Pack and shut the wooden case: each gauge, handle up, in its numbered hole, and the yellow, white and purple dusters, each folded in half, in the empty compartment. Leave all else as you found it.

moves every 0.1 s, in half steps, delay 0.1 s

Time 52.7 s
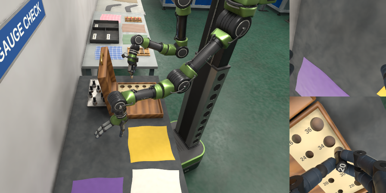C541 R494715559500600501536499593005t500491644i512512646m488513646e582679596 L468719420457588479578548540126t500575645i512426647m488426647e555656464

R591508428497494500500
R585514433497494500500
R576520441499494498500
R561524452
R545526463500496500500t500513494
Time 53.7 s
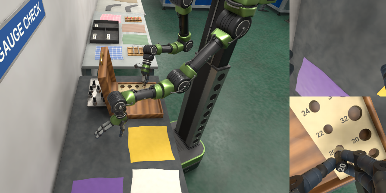C541 R515721542500600501531499595005t500491645i512512646m488513646e589675611 L468719420457588479578548540126t500575645i512426647m488426647e555656464

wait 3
R501500502
hold
hold
R503504500
R504510499
R507518499502500499500
R509522498504500499500
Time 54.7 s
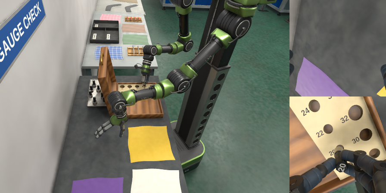C541 R515723542500600501531499595005t500491645i512512646m488513646e589675611 L468719420457588479578548540126t500575645i512426647m488426647e555656464

R510526496506500498500
R510528496506500498500
R510526496
R509524498504500499500
R506518498
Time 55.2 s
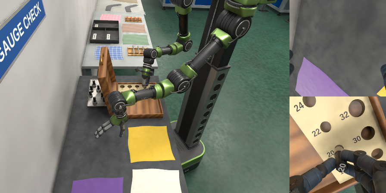C541 R517729541502600504531495595005t500491645i512512646m488513646e587675612 L468719420457588479578548540126t500575645i512426647m488426647e555656464

R506512498t500512495i500487494
hold
hold
hold
R501500502
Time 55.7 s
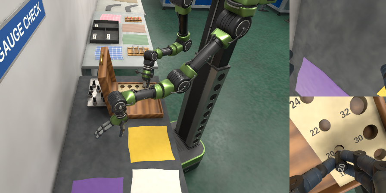C541 R517731541502600505531494595005t500490645i512512646m488513646e587675612 L468719420457588479578548540126t500575645i512426647m488426647e555656464

R504504502
R504506502
R504508502
R503508500
R501510502
R501510502
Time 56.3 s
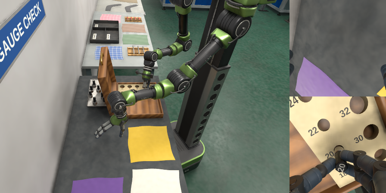C541 R517732541502600505531494595005t500490645i512512646m488513646e587675612 L468719420457588479578548540126t500575645i512426647m488426647e555656464

R501510502
R503508500
R503508500
R503510500
R501510502
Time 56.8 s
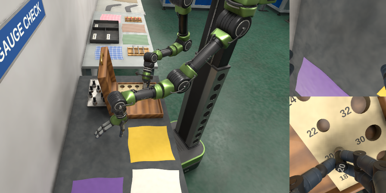C541 R517735541502600505531494595005t500490645i512512646m488513646e587675612 L468719420457588479578548540126t500575645i512426647m488426647e555656464

R501510502502500499500
R501510502
R503510500
R503510500
R501498502
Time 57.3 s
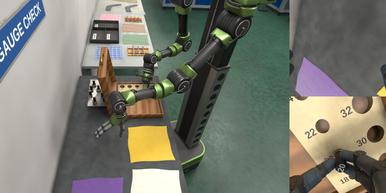C541 R517737541502600506531494595005t500490645i512512645m488513646e586675612 L468719420457588479578548540126t500575645i512426647m488426647e555656464

hold
R503498500
hold
hold
hold
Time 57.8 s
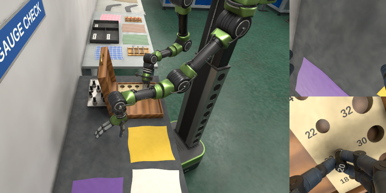C541 R517737541503600506531493595005t500490645i512512645m488513646e586676612 L468719420457588479578548540126t500575645i512426647m488426647e555656464

Rt500509496i500492497m500490496
Rt500503499i500498499m500497499
Rt500499500i500501500m500501500
Rt500498500i500502500m500502500
Rt500497500i500503500m500503500
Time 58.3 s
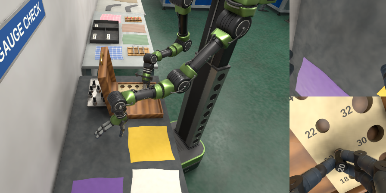C541 R517737541503600506531493595008t500489645i512513646m488514647e586675612 L468719420457588479578548540126t500575645i512426647m488426647e555656464

Rt500495500i500504500m500504500
Rt500486500i500513500m500513500
R501500502t500488500m500509500
Ri500509501m500506500
Ri500502501
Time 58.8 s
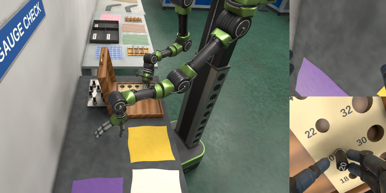C541 R517737541503600506531493595032t500476645i512525646m488525647e586675612 L468719420457588479578548540126t500575645i512426647m488426647e555656464

hold
hold
R503480500i500499500
R501460504
R491440514
R480436528
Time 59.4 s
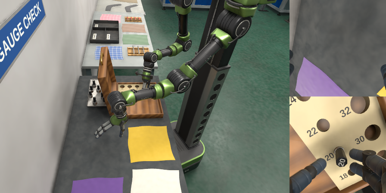C541 R517731542502600506531494595034t500474645i512525647m488525647e587675612 L468719420457588479578548540126t500575645i512426647m488426647e555656464

R463444549500502500500
R447460567
R438474581
R432480586500502500500
R428484585
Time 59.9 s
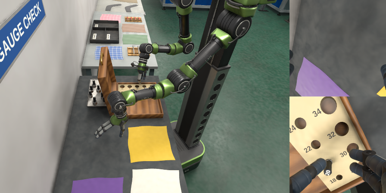C541 R508723553503600505532494594034t500474645i512525647m488525647e590676605 L468719420457588479578548540126t500575645i512426647m488426647e555656464

R422486581501502502500
R415490570
R407492558
R399496549
R394496543501502502500
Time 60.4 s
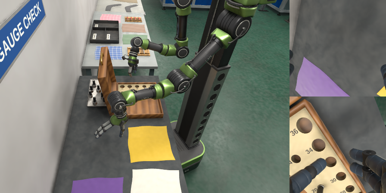C541 R487721570502600505533494594034t500474645i512525647m488525647e576680592 L468719420457588479578548540126t500575645i512426647m488426647e555656464

R394498540
R393498538
R394498537
R393498533500502500500
R394500521
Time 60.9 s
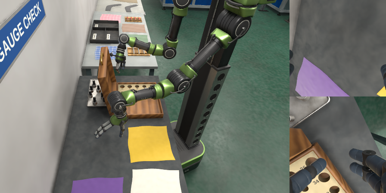C541 R463721577503600505534494594034t500474645i512525647m488525647e553680591 L468719420457588479578548539126t500575645i512426647m488426647e556656464

R392502510
R390508493503504500500
R395510480
R410516470
R428520467
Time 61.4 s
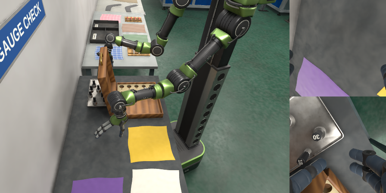C541 R440723576503600506536493593034t500474645i512525647m488525647e531675591 L468719420457588478579548540126t500575645i512426647m488426647e556656464

R452524470
R472522474
R488516484
hold
hold
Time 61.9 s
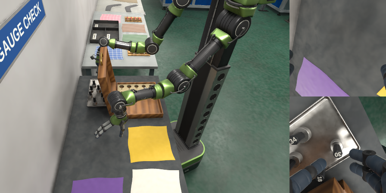C541 R433727571503600506536493593034t500474645i512525647m488525647e525673589 L468719420457588479578548539126t500575645i512426647m488426647e556656464

hold
hold
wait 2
R503506500
R502516499
R502528499498502501500
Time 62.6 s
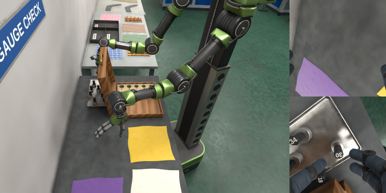C541 R433729571503600506536493593034t500474645i512525647m488525647e525673589 L468719420457588479578548539126t500575645i512426647m488426647e556656464

R502534499
R503538500
R503536500
R503528500
R502520499
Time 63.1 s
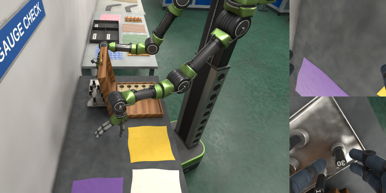C541 R433737571502600506537494593034t500474645i512525647m488525647e525673589 L468719420457588479578548539126t500575645i512426647m488426647e556656464

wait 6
R503498500
hold
hold
Rt500504500i500495500m500495500
hold
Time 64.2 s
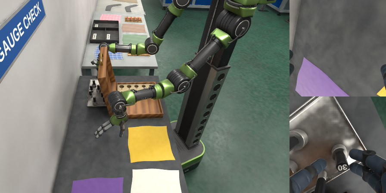C541 R433738571502600506537494593033t500475645i512525647m488524647e525673589 L468719420457588479578548539126t500575645i512426647m488426647e556656464

Rt500504500i500495500m500495500
Rt500504500i500495500m500495500
Rt500504500i500495500m500495500
Rt500504500i500495500m500495500
Rt500504500i500494500m500495500
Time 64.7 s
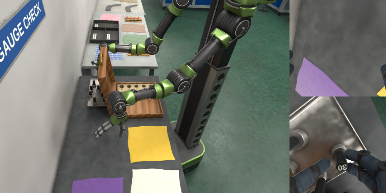C541 R433738571502600506537494593019t500481645i512517647m488517647e525673589 L468719420457588479578548539126t500575645i512426647m488426647e556656464

Rt500504500i500495500m500500499
Rt500504501i500494500m500501500
Rt500504500i500494500
Rt500505500i500499499
Rt500502499i500498499m500499500
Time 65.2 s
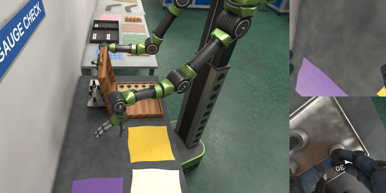C541 R433738571502600506537494593011t500486646i512511647m488517647e525673589 L468719420457588479578548539126t500575645i512426647m488426647e556656464

Rt500507497i500494497m500495498
Rt500511494i500488495m500490496
Rt500510496i500490496m500491497
hold
Ri500496499m500491497
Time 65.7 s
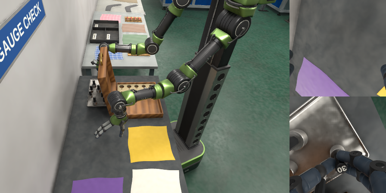C541 R433738571502600506537494593005t500489644i512507645m488515646e525673589 L468719420457588478578548539126t500575645i512426647m488426647e556656464

hold
hold
R503478500
R503458503
R505434517
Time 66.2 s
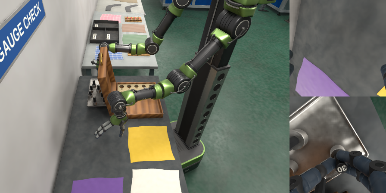C541 R433737571502600505537494593005t500489644i512507645m488515646e525673589 L468719420457588479578548539126t500575645i512426647m488426647e556656464

R506420537
R510416557t500510496i500495498m500489496
R517422568t500511495i500494498m500487496
R537438563t500513494i500492497m500486495
R557454553500498500500
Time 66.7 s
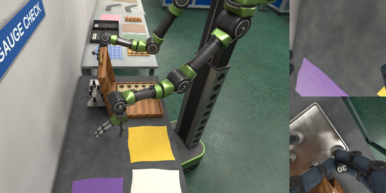C541 R436720582501600505537495593004t500490644i512506645m488515646e528674592 L468719420457588479578548539126t500575645i512426647m488426647e556656464

R584472538m500486494
R600482526502496499500i500494497
R612488519
R615490516500496497500
R614492509500496497500
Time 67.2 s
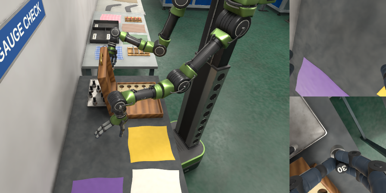C541 R456716588501600506535494594003t500490644i512505645m488515646e545679593 L468719420457588479578548540126t500575645i512426647m488426647e556656464

R612494500
R609496484502496499500
R605496469500496500500
R602498453500496500500
R601498446499496498500
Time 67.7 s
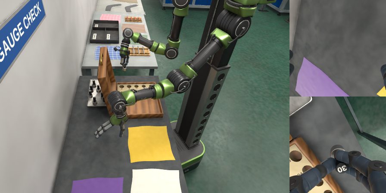C541 R479715585501600506532494595003t500490644i512505645m488515646e567681591 L468719420457588479578548539126t500575645i512426647m488426647e556656464

R600498441499496498500
R599498440499496498500i500495498m500485494
R599498440500496500500
R584498450500496500500
R555498468
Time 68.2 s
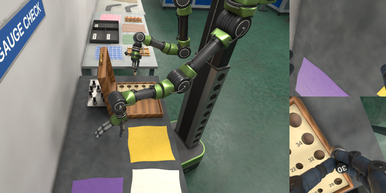C541 R500715572501600506529494595003t500490644i512505645m488515646e588677593 L468719420457588479578548540126t500575645i512426647m488426647e555656464

hold
hold
hold
R501500502
hold
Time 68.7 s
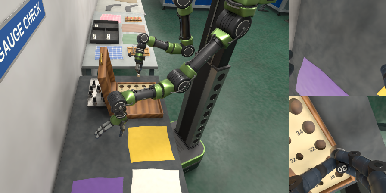C541 R502715570502600506529494596003t500490644i512505645m488515646e590677594 L468719420457588479578548540126t500575645i512426647m488426647e555656464

hold
hold
hold
hold
R501504492502500499500i500496499m500484493
R501510480505500496500
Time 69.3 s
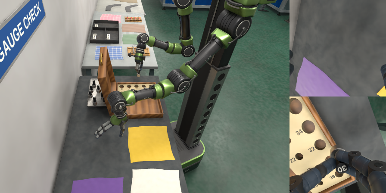C541 R502715570502600506529494596003t500490644i512505645m488515646e590677595 L468719420457588479578548540126t500575645i512426647m488426647e555656464

R502518466505500493500
R507524457506500492500
R517530459505500493500
R529532466
R541532477
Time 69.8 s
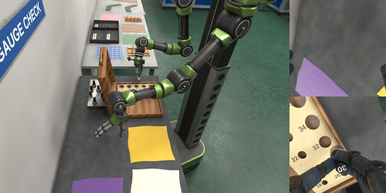C541 R504720563506599510528489595003t500490644i512505646m488515646e588677599 L468719420457588479578548540126t500575645i512426647m488426647e555656464

R549534486
R546534492
R540534494
R527530498
R516524500
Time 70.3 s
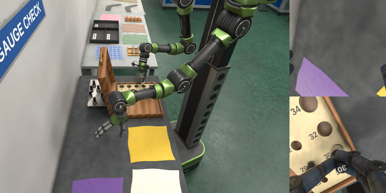C541 R513728560507599510528489595003t500490644i512505646m488515646e594675604 L468719420457588479578548540126t500575645i512426647m488426647e555656464

R508514501
hold
hold
hold
hold
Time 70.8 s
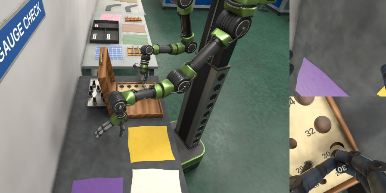C541 R514730560507599510528489595003t500490644i512505646m488515646e595674604 L468719420457588479578548540126t500575645i512426647m488426647e555656464

hold
R500498500
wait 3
R501500502
R501502502
R500506503
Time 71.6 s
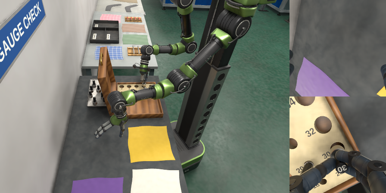C541 R514730560507599510528489595003t500490644i512505646m488515646e595674604 L468719420457588479578548540126t500575645i512426647m488426647e555656464

R500508503t500512495m500483492
R501510502
R501510502
R503510500
R501510502
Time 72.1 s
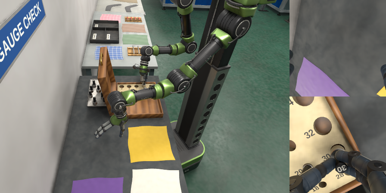C541 R514732560507599510528489595003t500490644i512505646m488514646e595674604 L468719420457588479578548540126t500575645i512426647m488426647e555656464

R503510500
R503508500
R503508500
R503510500
R501510502
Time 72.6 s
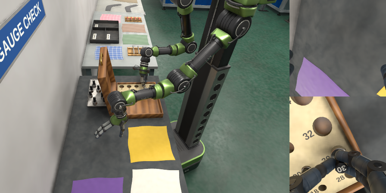C541 R514735560507599510528489595003t500490644i512505646m488514646e595674604 L468719420457588479578548540126t500575645i512426647m488426647e555656464

R501510502
R501508502
R503506500
hold
Ri500497499
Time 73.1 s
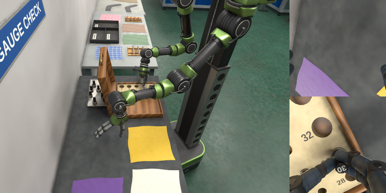C541 R514737560506599510528489595003t500490644i512505646m488514646e595674604 L468719420457588479578548540126t500575645i512426647m488426647e555656464

R501498502
hold
hold
hold
hold
